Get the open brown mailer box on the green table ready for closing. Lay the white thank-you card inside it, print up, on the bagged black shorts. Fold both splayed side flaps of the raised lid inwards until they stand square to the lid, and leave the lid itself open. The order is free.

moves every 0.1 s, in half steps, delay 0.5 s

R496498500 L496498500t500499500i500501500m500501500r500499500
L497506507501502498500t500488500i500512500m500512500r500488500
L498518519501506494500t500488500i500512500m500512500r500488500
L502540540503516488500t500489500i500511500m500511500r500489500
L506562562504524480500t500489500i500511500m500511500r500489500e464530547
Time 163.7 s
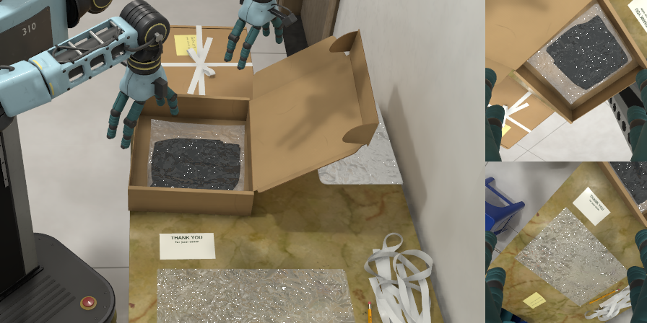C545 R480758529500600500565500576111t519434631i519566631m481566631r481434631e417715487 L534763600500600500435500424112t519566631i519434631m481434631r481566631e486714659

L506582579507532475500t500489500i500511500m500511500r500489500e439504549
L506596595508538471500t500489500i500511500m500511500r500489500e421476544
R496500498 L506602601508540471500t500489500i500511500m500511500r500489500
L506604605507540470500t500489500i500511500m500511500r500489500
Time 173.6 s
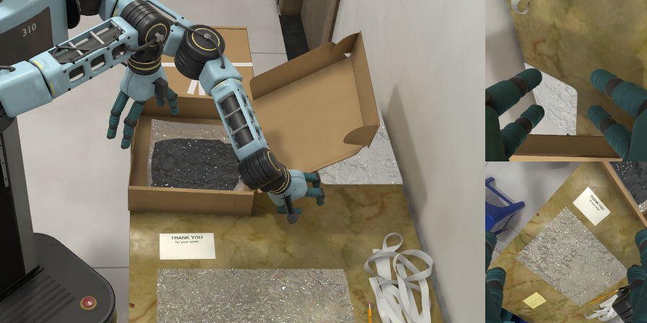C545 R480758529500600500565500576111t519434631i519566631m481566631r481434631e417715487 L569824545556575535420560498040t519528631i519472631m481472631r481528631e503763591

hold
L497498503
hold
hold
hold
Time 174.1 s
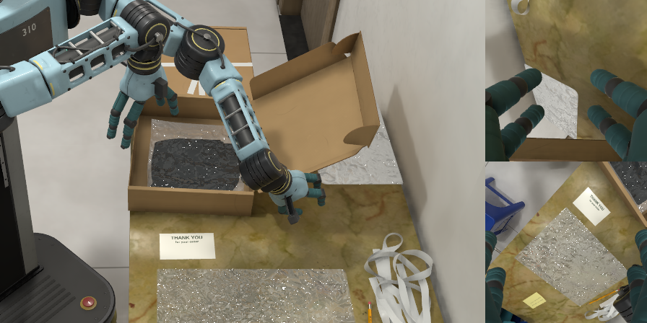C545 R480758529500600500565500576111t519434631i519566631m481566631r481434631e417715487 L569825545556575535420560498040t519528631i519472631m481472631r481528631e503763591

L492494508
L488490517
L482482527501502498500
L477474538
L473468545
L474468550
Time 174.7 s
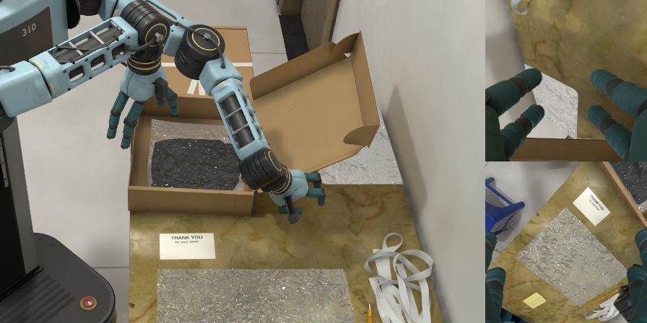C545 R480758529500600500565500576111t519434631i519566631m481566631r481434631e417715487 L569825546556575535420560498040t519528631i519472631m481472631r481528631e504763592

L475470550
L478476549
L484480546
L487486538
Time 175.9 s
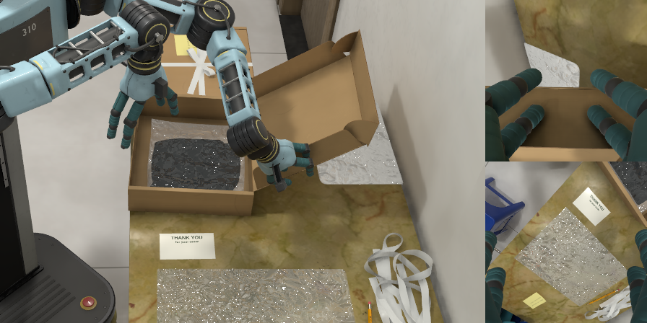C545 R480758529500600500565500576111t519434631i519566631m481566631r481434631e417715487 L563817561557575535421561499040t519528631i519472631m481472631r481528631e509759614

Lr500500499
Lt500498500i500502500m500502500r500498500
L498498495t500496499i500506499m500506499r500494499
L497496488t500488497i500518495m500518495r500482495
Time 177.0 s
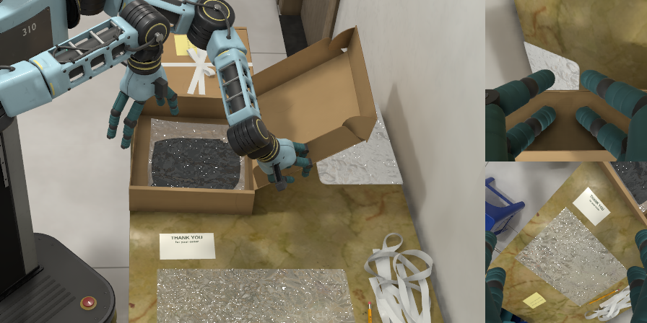C545 R480758529500600500565500576111t519434631i519566631m481566631r481434631e417715487 L562817560557575535420561499003t519512627i519493625m481493625r481507625e509759611

L371560465479512488500e492518488
L369560464479514488500e495506472
L369562466479512488500e495498456
L376562469483512490500e493496442
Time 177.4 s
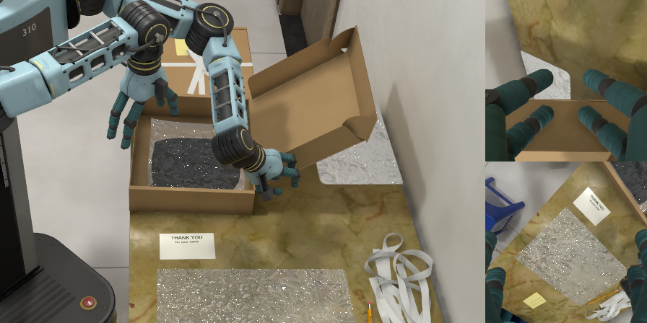C545 R480758529500600500565500576111t519434631i519566631m481566631r481434631e417715487 L552821552560574529423563498028t519523631i519478631m481478631r481522631e508762610

L387564474484510491500e487504435
L407568478488508493500e483510435
L427574483e478516436
L445576486e474524445
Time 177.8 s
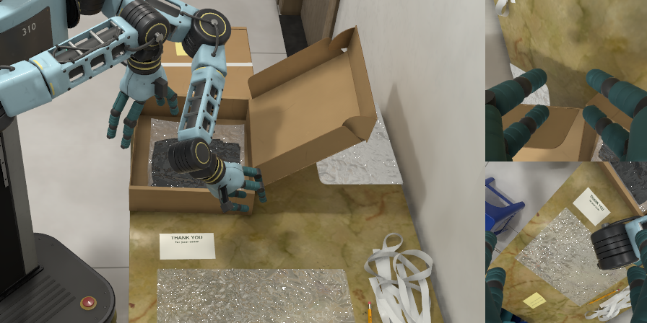C545 R480758529500600500565500576111t519434631i519566631m481566631r481434631e417715487 L534830546567572517427568496032t519524631i519476631m481476631r481523631e507764607

L458574490
L466564492
L476550494
L484532497
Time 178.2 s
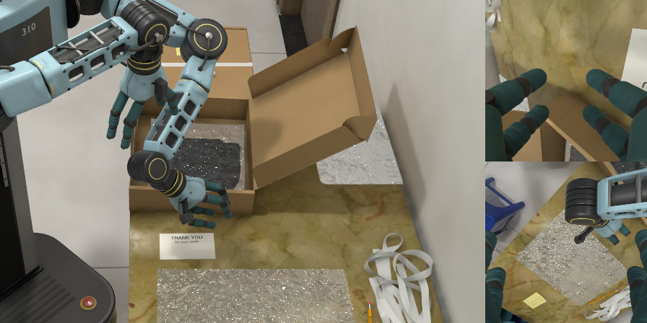C545 R480758529500600500565500576111t519434631i519566631m481566631r481434631e417715487 L517840542571570508431572494032t519524631i519476631m481476631r481524631e504765598

hold
L494506499
hold
hold
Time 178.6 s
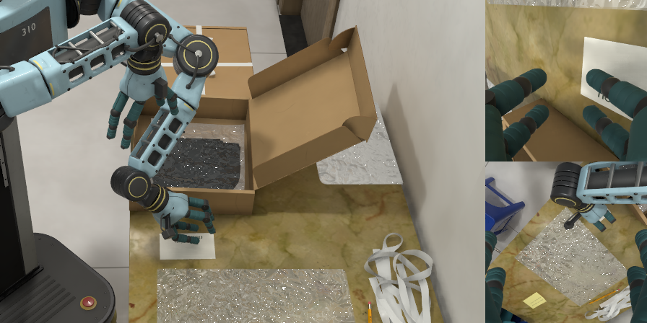C545 R480758529500600500565500576111t519434631i519566631m481566631r481434631e417715487 L511851540572569507431572494032t519524631i519476631m481476631r481524631e500770591

hold
hold
hold
L500500500
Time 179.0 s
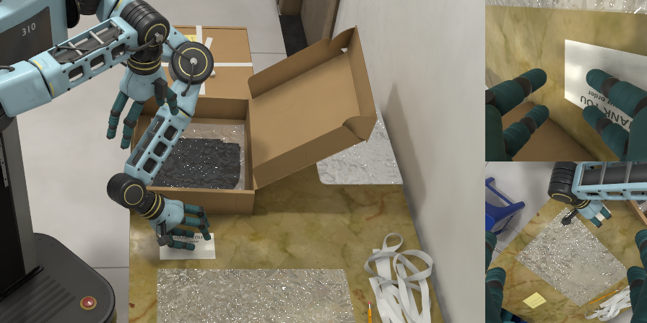C545 R480758529500600500565500576111t519434631i519566631m481566631r481434631e417715487 L510854540572570507431572494032t519524631i519476631m481476631r481524631e499771591

hold
hold
L498498499
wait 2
L497500501
L497504501
L497510501
L498512499
L498514499
L497514501
L497516501
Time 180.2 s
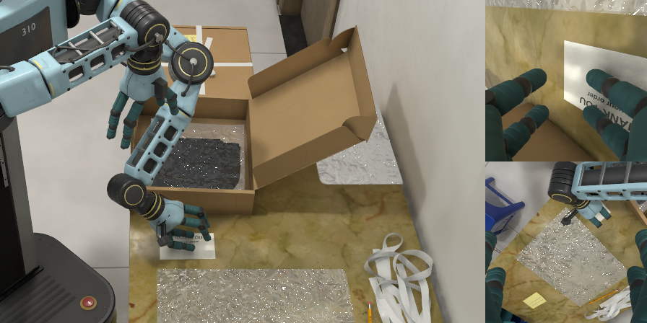C545 R480758529500600500565500576111t519434631i519566631m481566631r481434631e417715487 L510854540571570507431572494032t519524631i519476631m481476631r481524631e499772591

L499516502
L500496500
Lt500504501r500504501
Lt500506502r500505502
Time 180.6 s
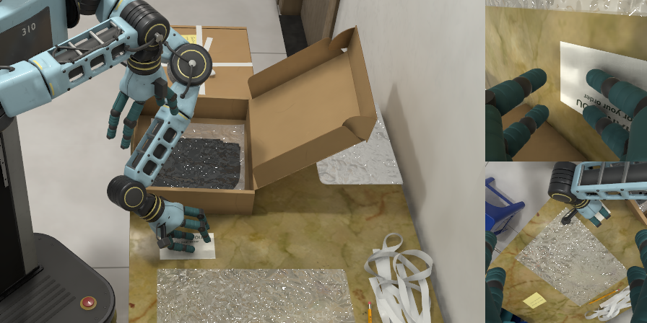C545 R480758529500600500565500576111t519434631i519566631m481566631r481434631e417715487 L510856539572570507431572494032t519524631i519476631m481476631r481524631e499773590

L499496502r500504501
Lt500504501r500504501
hold
hold
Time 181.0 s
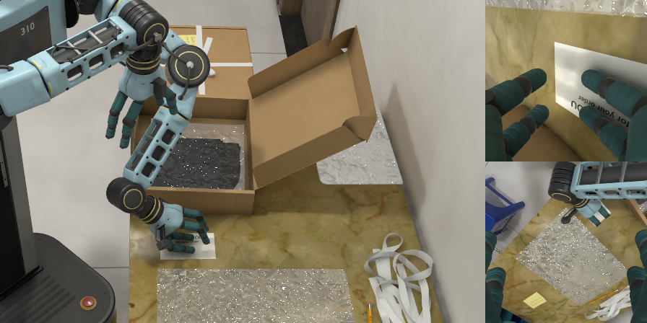C545 R479758529500600500565500576111t519434631i519566631m481566631r481434631e417715487 L510857539571570507431572494029t519521630i519476631m481476631r481521630e498773590

L495502502t500503500
L485504500
L468504499
L451504498501500498500
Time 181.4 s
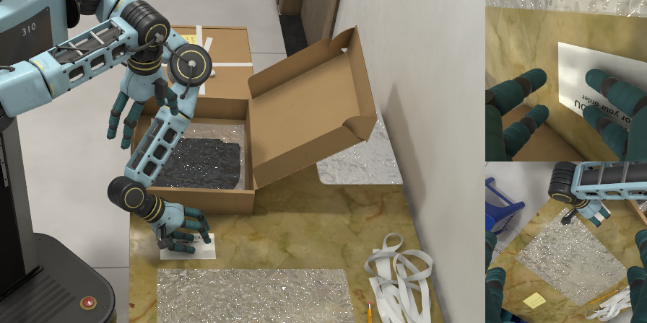C545 R480758529500600500565500576111t519434631i519566631m481566631r481434631e417715487 L510856539571570507431572494032t519524631i519476631m481476631r481524631e499772590

L434504495
L426502494499502497500e475510463
L422502494499502497500e473508457
L419502495r500505501
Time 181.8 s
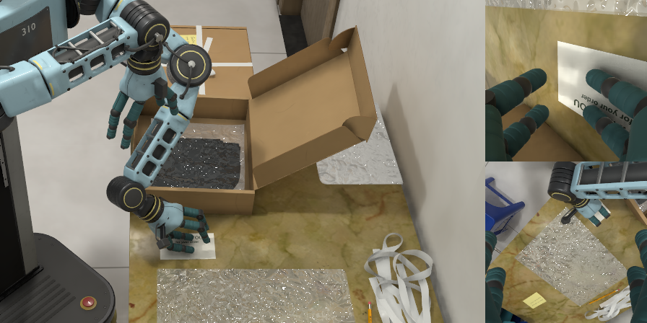C545 R480758529500600500565500576111t519434631i519566631m481566631r481434631e417715487 L509857539572570507431572494031t519524631i519476631m481476631r481523631e498773590

L419502495501500498500
L419502495501500498500t500505501e463510455
L419502495502500496500r500506501e460508452
L424502495e460508456
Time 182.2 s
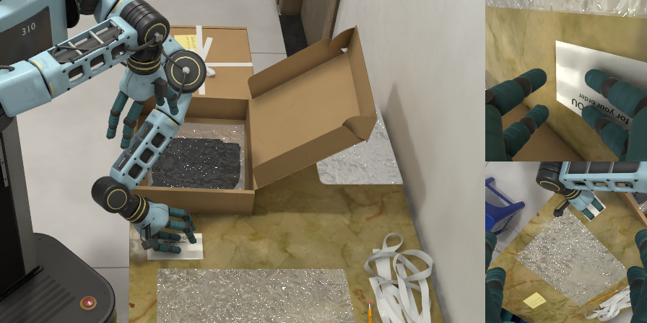C545 R480758529500600500565500576111t519434631i519566631m481566631r481434631e417715487 L499857539573569506432573494031t519523631i519476631m481476631r481523631e495775586

L436502496
L451502498r500507501
L470502500t500505502
L482502501500500500500
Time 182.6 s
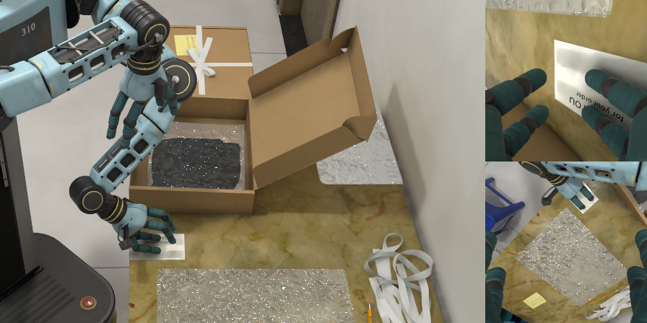C545 R480758529500600500565500576111t519434631i519566631m481566631r481434631e417715487 L487857538573568506433574494031t519523631i519476631m481476631r481523631e490776579

Lt500506502
Lt500506501r500507501
L497504501
hold
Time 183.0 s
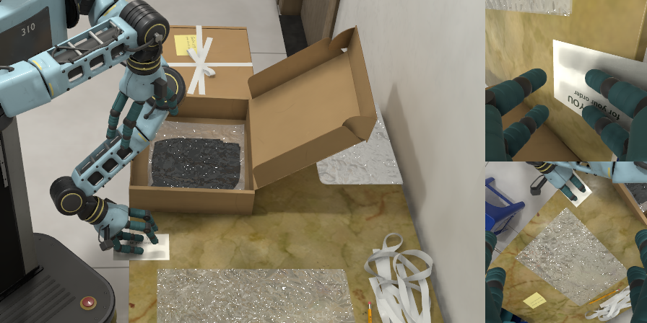C545 R479758529500600500565500576111t519434631i519566631m481566631r481434631e417715487 L479856537574567506433574494031t519523631i519476631m481476631r481523631e486777575

hold
L497498501501500498500
L497490501502500496500t500507500e498490490
L480484500501500494500r500507501e485486474
L455482498502500490500e468490459
L428486494501500487500t500502500r500502500e443496446
L405490493502500486500t500494499i500508498m500508498r500491498e422510444
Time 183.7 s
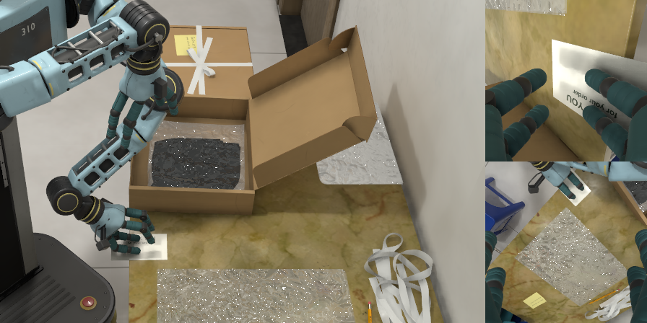C545 R480758529500600500565500576111t519434631i519566631m481566631r481434631e417715487 L479856537574567506434575494031t519523631i519476631m481476631r481524631e486778575

L403504492502500486500t500485496i500519494m500518494r500478494
L411522493502500486500t500497499i500504499m500503499r500494499
L439540495501500487500t500501501i500493502m500493502r500503501e419546490
L470554498500500489500m500489503e433546503
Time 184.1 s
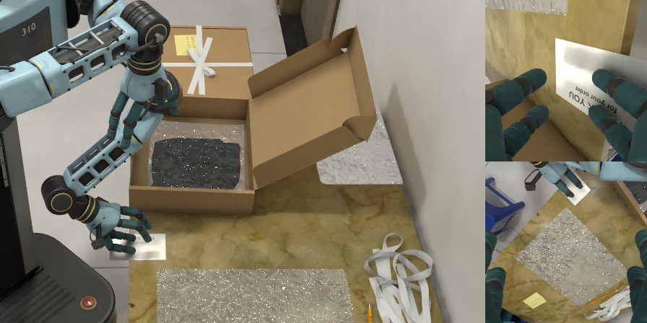C545 R480758529500600500565500576111t519434631i519566631m481566631r481434631e417715487 L474854536577564506437577495038t519530631i519476631m481476631r481530632e482776570

L505550502
L533536504500500496500
L548520506
L550508505i500499500
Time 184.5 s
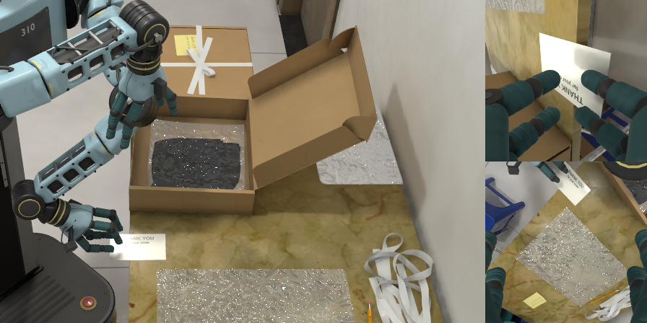C545 R479758529500600500565500576111t519434631i519566631m481566631r481434631e417715487 L461856535582557507443582496023t519523630i519484629m481483629r481519630e468781564

L540502504
hold
hold
hold
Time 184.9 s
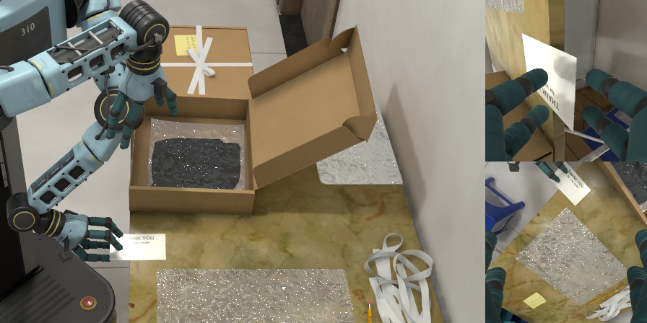C545 R479758529500600500565500576111t519434631i519566631m481566631r481434631e417715487 L463863535584554508446584496031t519524631i519477631m481477631r481523631e465785566

hold
L499496502t500495500i500505500m500505500r500495500
L499492502
L499488502t500495500i500505500m500505500r500495500
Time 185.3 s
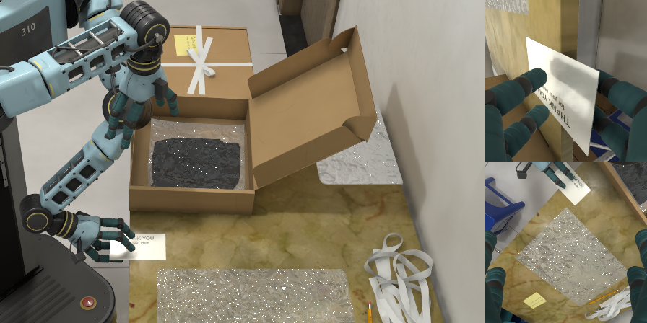C545 R480758529500600500565500576111t519434631i519566631m481566631r481434631e417715487 L468863536584554508446584495032t519524631i519476631m481476631r481524631e468783566

L499486502t500495500i500505500m500505500r500495500
L499486502t500495500i500505500m500505500r500495500
L497486501t500495500i500505500m500505500r500495500
L497486501t500495500i500505500m500505500r500495500
L497486501t500495500i500505500m500505500r500495500
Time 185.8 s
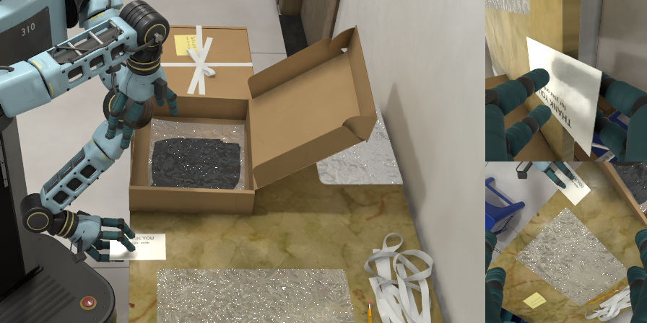C545 R480758529500600500565500576111t519434631i519566631m481566631r481434631e417715487 L468863536583555508446584495023t519520631i519480631m481480631r481520631e469783566

L497486501t500495500i500505500m500505500r500495500
L499486502t500495500i500505500m500505500r500495500
L499486502t500495500i500505500m500505500r500495500
L499484502t500496500i500505500m500505500r500495500
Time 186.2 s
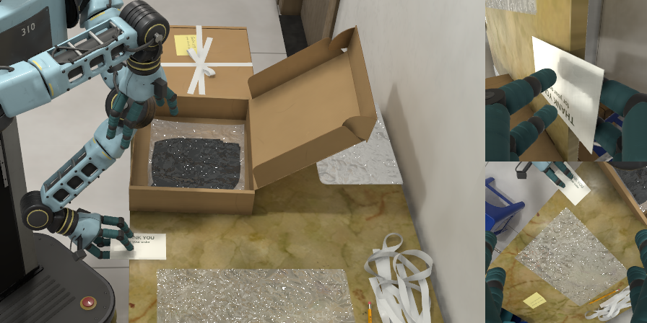C545 R480758529500600500565500576111t519434631i519566631m481566631r481434631e417715487 L468861536583555508446584495012t519514631i519486631m481486631r481514631e470782566

L500478500t500498498i500504498m500503498r500497498
L502468501t500495497i500509495m500508496r500493496
L508452501t500492496i500513493m500512494r500489494
L513436501t500492496m500512494
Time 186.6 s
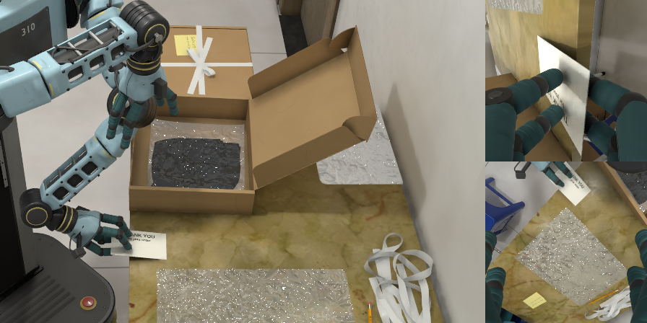C545 R480758529500600500565500576111t519434631i519566631m481566631r481434631e417715487 L468859536583555508446584495000t519508631i519491631m481491631r481509631e471781566

L519420502e543444493
L521412503e540424483
L521410503e536414479
L520418504501500498500e530416481
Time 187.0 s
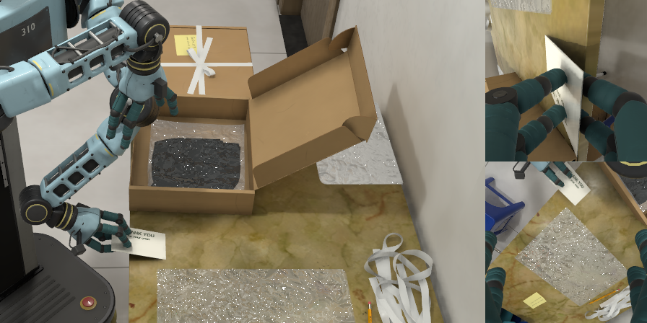C545 R480758529500600500565500576111t519434631i519566631m481566631r481434631e417715487 L468855536583555507446584495000t519506631i519493631m481493631r481506630e473779565

L514440504e519438487
Le510462491
L504484502
hold
